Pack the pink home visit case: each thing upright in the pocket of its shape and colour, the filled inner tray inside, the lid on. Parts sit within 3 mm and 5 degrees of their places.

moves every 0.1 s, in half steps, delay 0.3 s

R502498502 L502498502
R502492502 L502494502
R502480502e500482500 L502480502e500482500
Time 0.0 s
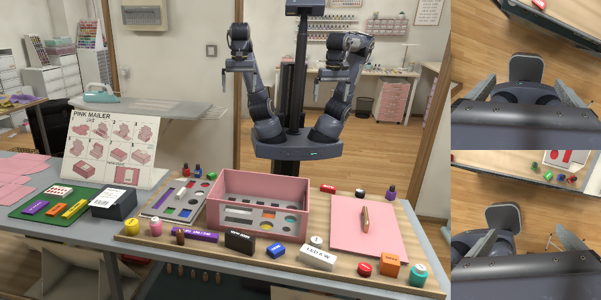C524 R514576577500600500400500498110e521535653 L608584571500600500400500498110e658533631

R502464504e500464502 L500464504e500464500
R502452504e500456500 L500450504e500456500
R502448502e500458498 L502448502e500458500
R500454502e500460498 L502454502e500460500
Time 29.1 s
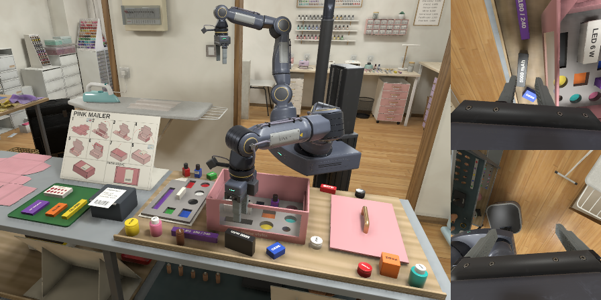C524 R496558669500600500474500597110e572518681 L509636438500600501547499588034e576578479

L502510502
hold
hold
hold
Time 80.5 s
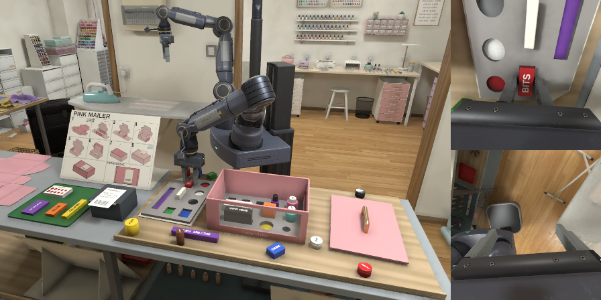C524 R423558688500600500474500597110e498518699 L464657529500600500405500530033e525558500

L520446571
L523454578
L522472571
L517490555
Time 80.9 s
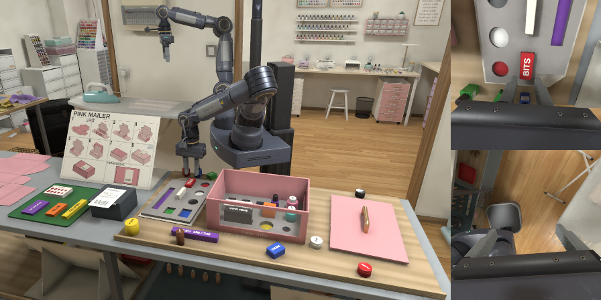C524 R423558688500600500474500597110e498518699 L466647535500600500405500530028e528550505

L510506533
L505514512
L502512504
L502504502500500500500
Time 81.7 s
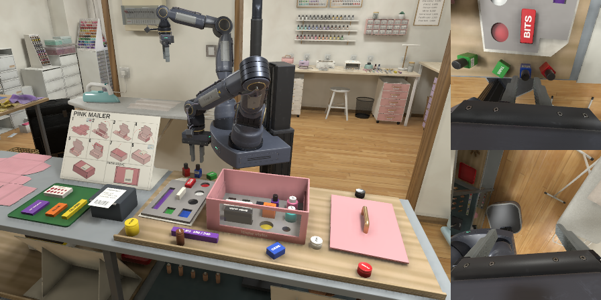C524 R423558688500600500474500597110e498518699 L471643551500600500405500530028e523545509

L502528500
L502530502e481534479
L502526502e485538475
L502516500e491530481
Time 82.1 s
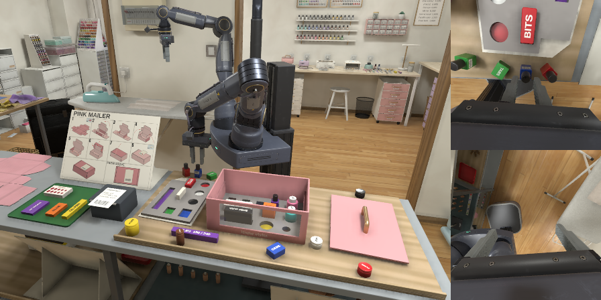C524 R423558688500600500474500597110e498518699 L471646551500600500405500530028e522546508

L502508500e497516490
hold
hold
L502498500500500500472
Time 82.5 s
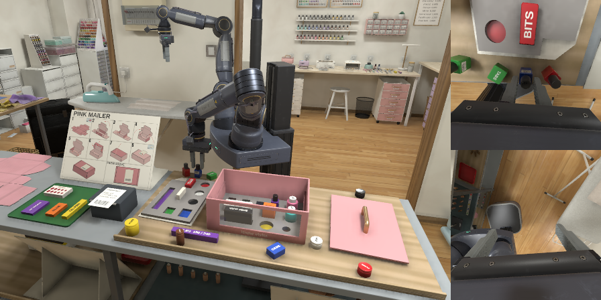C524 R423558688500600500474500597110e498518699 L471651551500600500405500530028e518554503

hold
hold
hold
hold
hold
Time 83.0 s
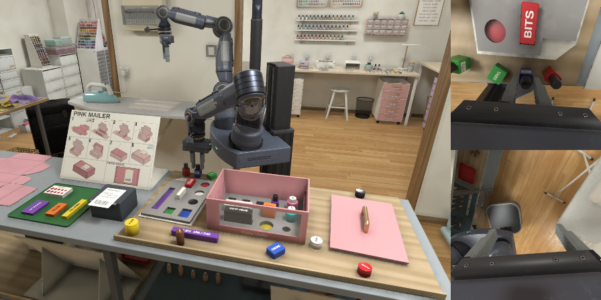C524 R423558688500600500474500597110e498518699 L471652551500600500405500530019e518554503

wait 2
L504480498
L508458494
L523446479
L538442462
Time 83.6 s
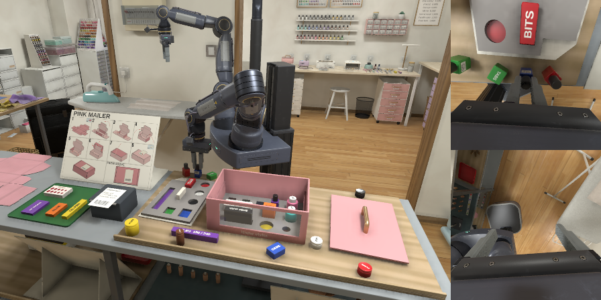C524 R423558688500600500474500597110e498518699 L471651551500600500405500530017e518554503

L549446451e612456545
L551454449e609494525
L553454445e616530509
L560450437e621536519
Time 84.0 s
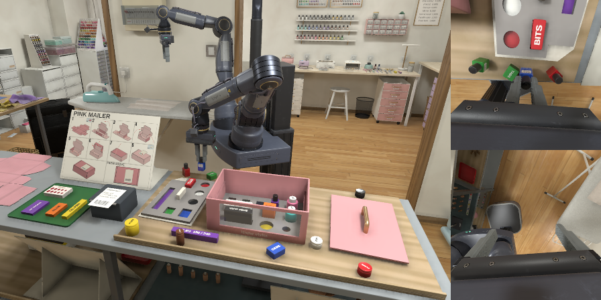C524 R423558688500600500474500597110e498518699 L478638544500600500405500530017e539543512

L564448434e614536531
L568442430e608544532
L566446432e592548532
L568450430e578546533
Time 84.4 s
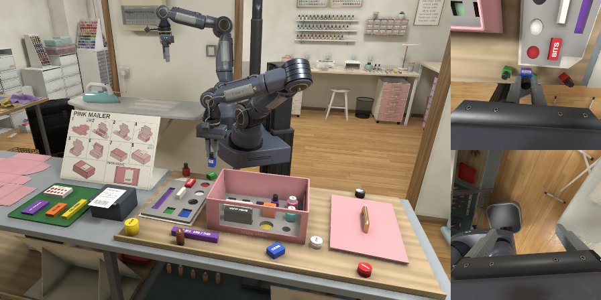C524 R423558688500600500474500597110e498518699 L490627531500600501405500530017e565549517

L573460424e570546532
L575478420e558542532
L577492418498500498500e550542529
L579500419e542540527
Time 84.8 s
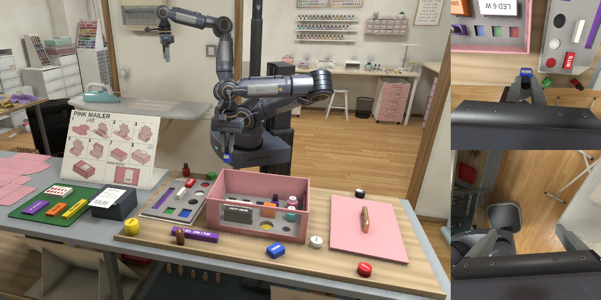C524 R423558688500600500474500597110e498518699 L503618518499600501405499531017e579557522

L575512422e537538522
L564540432e531544514
L549568449e524548505
L532588466e518552499
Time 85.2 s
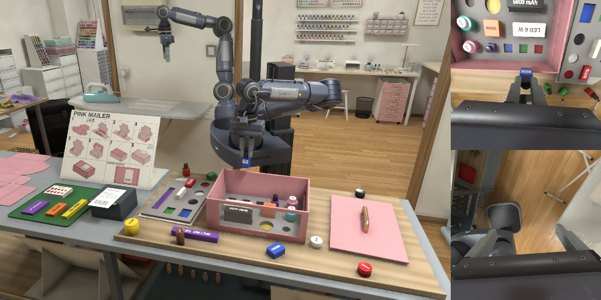C524 R423558688500600500474500597110e498518699 L520616501500600500405500531017e591566529

L519592479498502500500e514552497
L511580491e508542496
L504562496e506534496
L502540498
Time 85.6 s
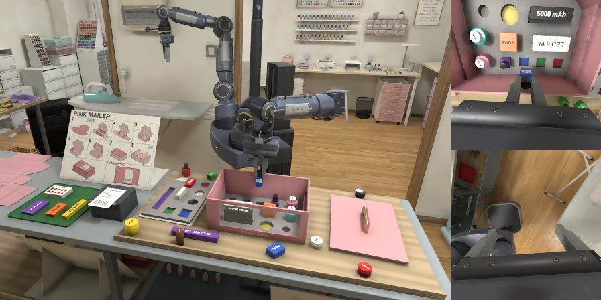C524 R423558688500600500474500597110e498518699 L529631491500600500405500531017e596576530

L500524500
hold
hold
hold
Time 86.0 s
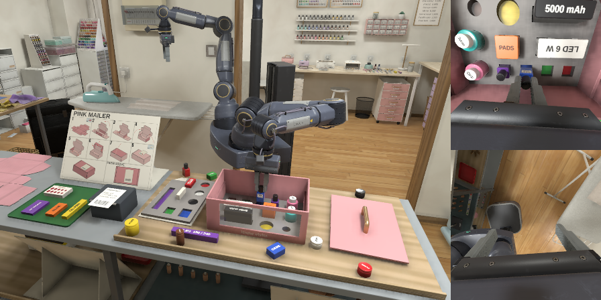C524 R423558688500600500474500597110e498517699 L530643490500600500405500532017e597583530

hold
L500500500
L500504500
L500508500500498500500
L500510502
L500510502
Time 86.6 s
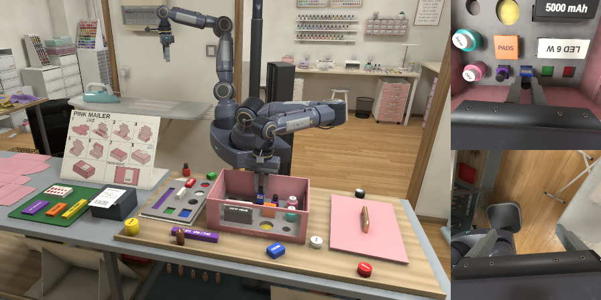C524 R423558688500600500474500597110e498517699 L530644490500600500405500532017e597584530

L500510502
L500510500
L500510500
L500510502
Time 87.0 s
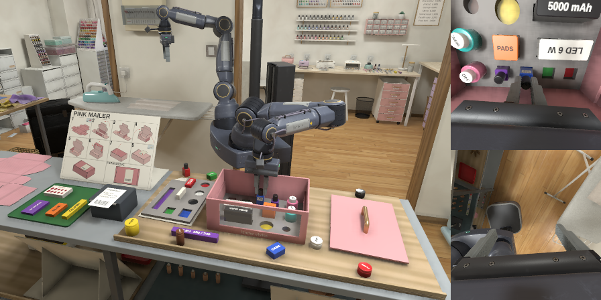C524 R423558688500600500474500597110e498517699 L530646490500600500405500531017e597585529

L500508502
L500506500
L500504500500500500510
L500502502500500500508
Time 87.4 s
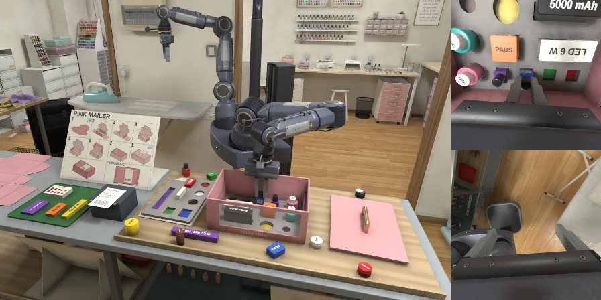C524 R423558688500600500474500597110e498517699 L530649490500600500405500531017e597586529

L500500502
hold
hold
hold
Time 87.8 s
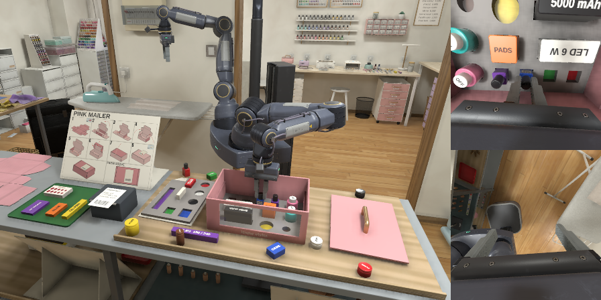C524 R423558688500600500474500597110e498517699 L530650490500600500405500531017e597586529

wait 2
L500480500e502498502
L502458502
L508434502
L516420503500498500500e505460520
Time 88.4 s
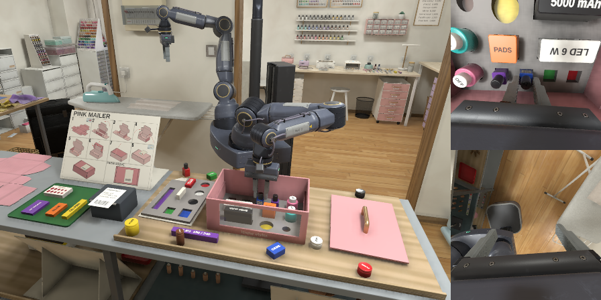C524 R423558688500600500474500597110e498517699 L530650490500600500405500531025e597586529

L530412508e510462533
L547416511500496500520e517466547
L575440516500494500500e526462574
L593472520502492500500e531470590
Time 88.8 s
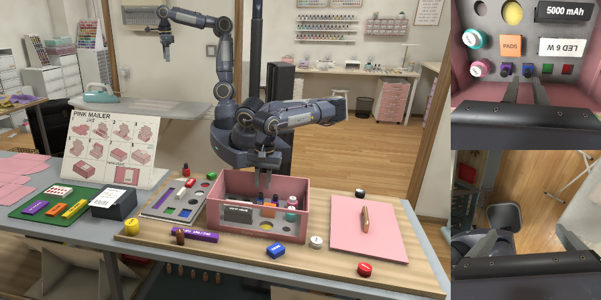C524 R423558688500600500474500597110e498518699 L532635490500600500405500530025e599579534

L603488522502492500500e530486594
L607496522500492500500e522482597
L607500522500490498500
L607502522500490498500e509484585
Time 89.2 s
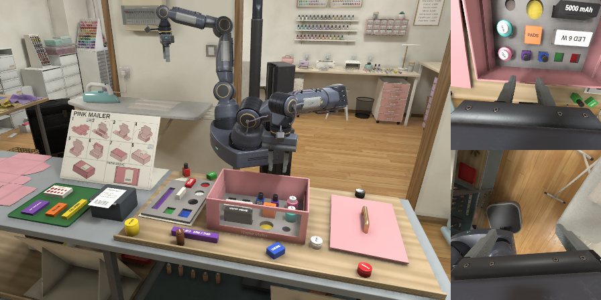C524 R423558688500600500474500597110e498518699 L546624493500600500404500526044e603573547

L603508520500492500500e504486574
L605516520500492500500e502496566
L599528520500492498500e499494554
L599538520500492498500e499502546
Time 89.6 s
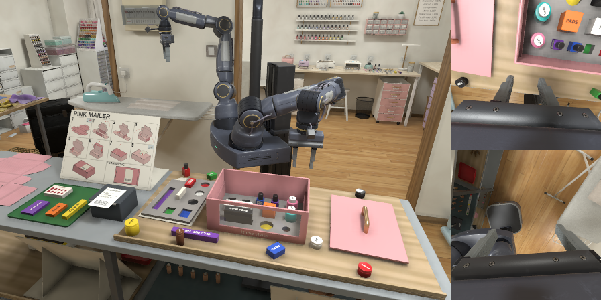C524 R424558688500600500474500597110e498518699 L569624498500600500402500520045e607570566

L595542518500492498500e498500536
L593542520500492500500e496496530
L593540520500492500500e497494522
L595542520500492498500e499500514
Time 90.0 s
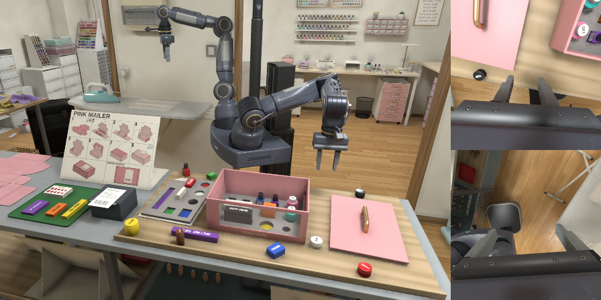C524 R424558688500600500474500597110e498518699 L592630503500600500401500514045e607570579

L591542517500494498500e500500504
L585540515500494498500e500500498
L565540512500494498500e504512496
L544542509e504512494
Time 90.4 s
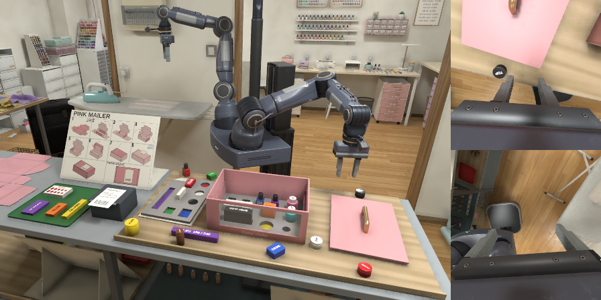C524 R424558688500600500474500597110e498518699 L612639507499600500400499508045e606570584

L522534503e500500492
L508522500e498494494
L500510500500498500500e498496498
hold
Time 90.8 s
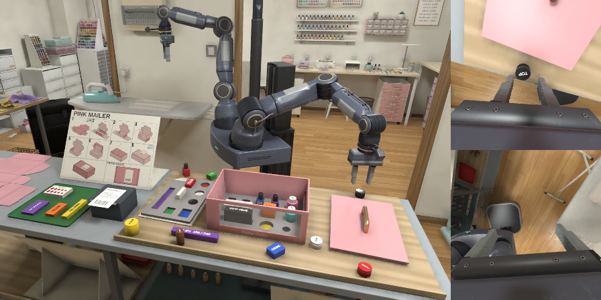C524 R424558688500600500474500597110e498518699 L627649510500600500400500504045e607571583

hold
hold
L498500500
hold
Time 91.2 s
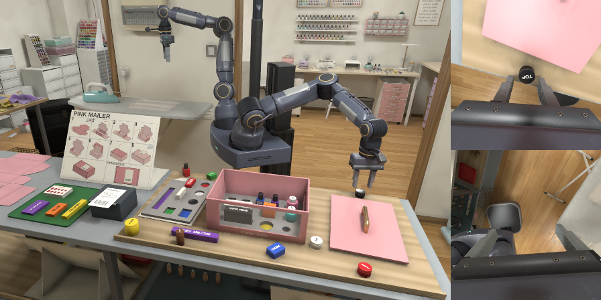C524 R424558688500600500474500597110e498518699 L628652510500600500400500504045e607571582

L496500500
L496500500
hold
L498500500
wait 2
L498506498
L498514498
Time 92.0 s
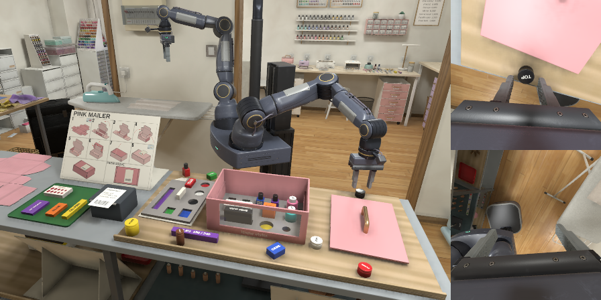C524 R424558688500600500474500597110e498518699 L628652510500600500400500504045e607571582

L498522498
L498526498e502504492
L498520500e498494492
L500512502e496488494
L498506500
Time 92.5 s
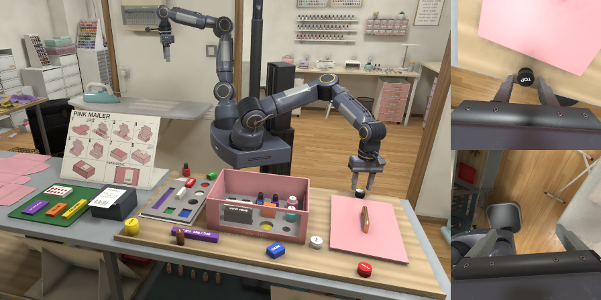C524 R424558688500600500474500597110e498518699 L628655510500600501400500504045e607572581

hold
L498500500
L500500502500500500460
L500500502498500500460
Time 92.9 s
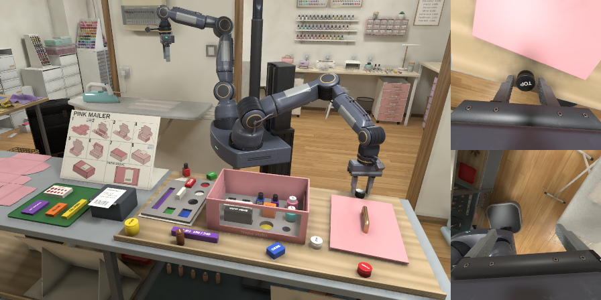C524 R424558688500600500474500597110e498518699 L628658510500600500400500504045e607571579

L500498500500500500460
L498498500500500500460
hold
hold
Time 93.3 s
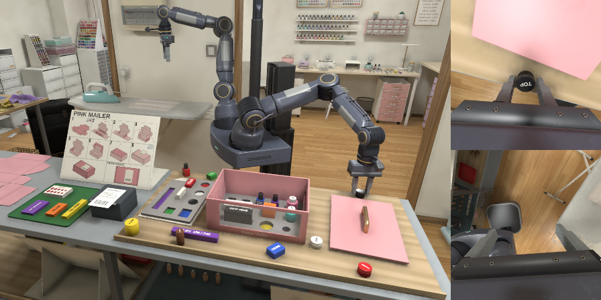C524 R424558688500600500474500597110e498518699 L628659510500600500400500504034e607571580

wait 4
L496480500
L490460499
L466450498500502498500
L440450496500504500500
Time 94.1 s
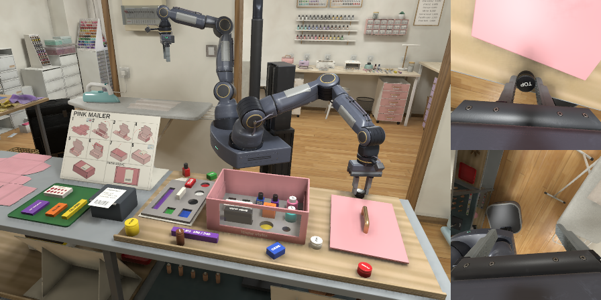C524 R424558688500600500474500597110e498518699 L628659510500600500400500504034e607571580

L416454493500504500500
L406458492500504500500
L398458492500506500500e478458499
L396458494500506502500
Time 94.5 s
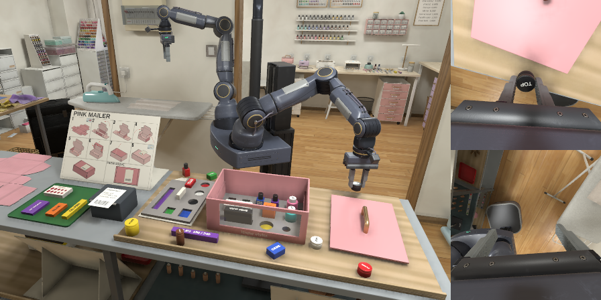C524 R424558688500600500474500597110e498518699 L621649509500600500400500505034e604563581

L398460494502504502500
L400460492502504502500
L396458492500506502500e475464484
L400460492e477468485
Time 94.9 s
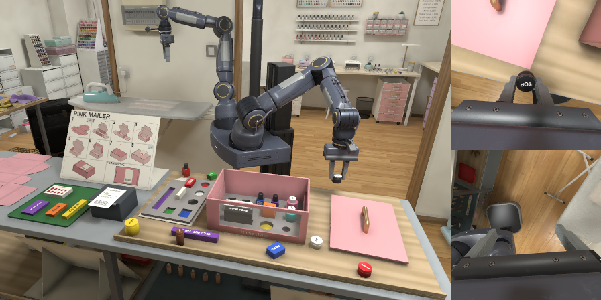C524 R424558688500600500474500597110e498518699 L597639507501600500400501509034e598551580

L402460494500504500500e473468478
L398460492500506500500e471468474
L396464492500506502500e472470468
L396472492500504502500e472472460
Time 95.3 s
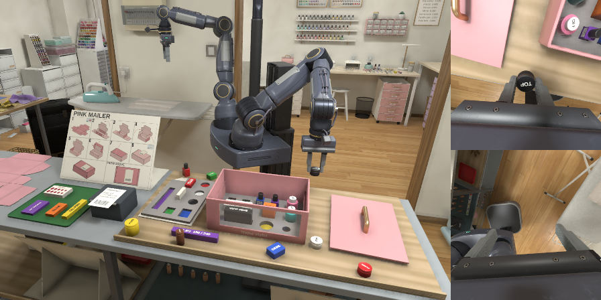C524 R424558688500600500474500597110e498518699 L575630505501600500401501512034e591543576

L394484492500506502500e469474450
L394494492500506502500e463474444
L390498491500506502500e454474437
L390500491e446472437
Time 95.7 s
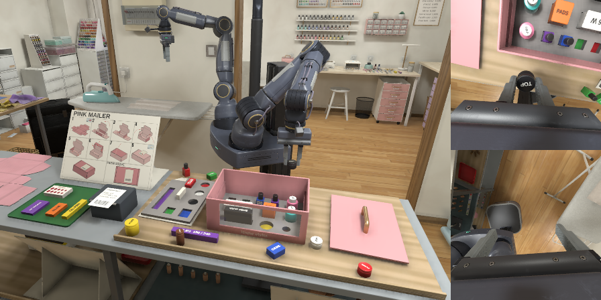C524 R423558688500600500474500597110e498518699 L553623504501600500401501516034e585536567

L392500492500504500500e437472440
L392500492500506502500
L390500491500506502500
L396498492498506502500
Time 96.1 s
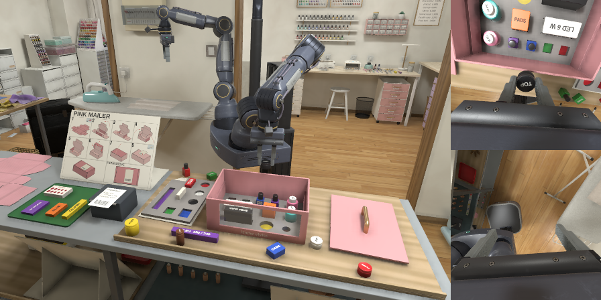C524 R423558688500600500474500597110e498518699 L532623502501600500402501519034e576531557

L400498492
L406500494500504500500
L416500495500506500500
L420504491
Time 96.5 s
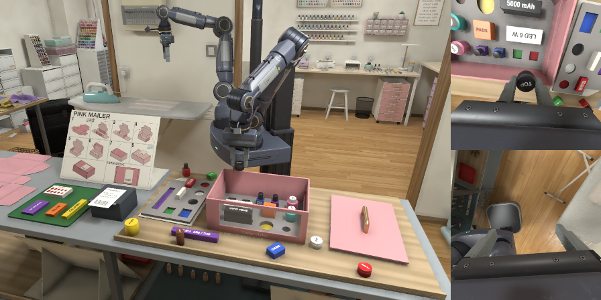C524 R423558688500600500474500597110e498518699 L508623500501600500403501523034e557524546

L428512492500504502500
L430540494
L438568494500504502500
L446586495
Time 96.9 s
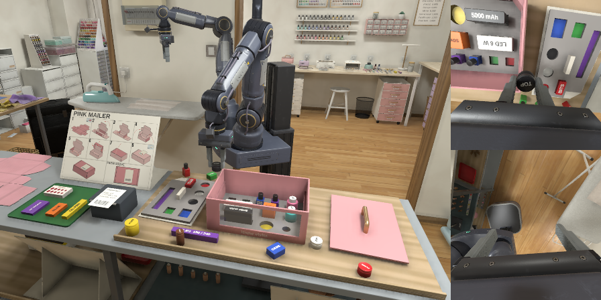C524 R423558688500600500474500597110e498518699 L489624499501600500404501526034e524517549

L454588497500502502500
L466576498500502502500
L478562497
L490544499
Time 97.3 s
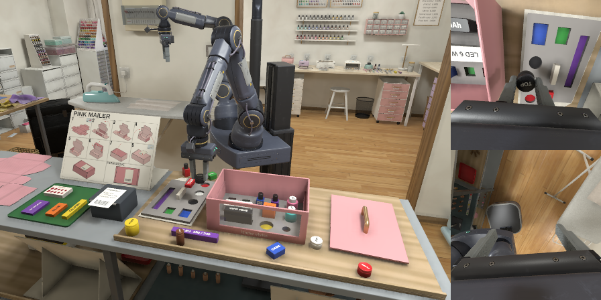C524 R423558688500600500474500597110e498518699 L474640497501600500404501529034e494526545

L498528502
L500512502
L502504500
hold
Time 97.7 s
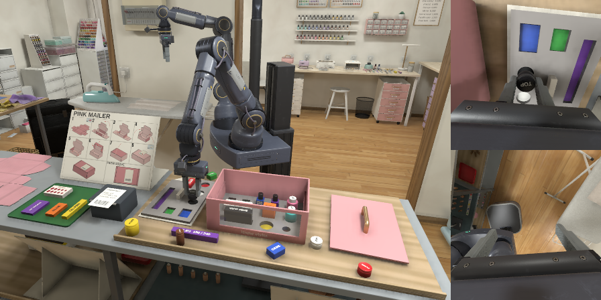C524 R423558688500600500474500597110e499518699 L469651497501600500404500530034e488531541

L502498500
hold
hold
hold
